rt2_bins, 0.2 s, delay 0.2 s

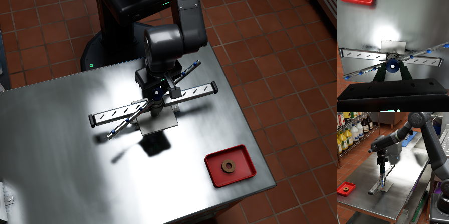R 531 -207 149, 0 0 -100, -2 -100 0, 37. Camera 894 -469 985, -32 28 -90, 52 85 8

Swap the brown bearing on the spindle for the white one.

0 128 128 128 128 128 128 140
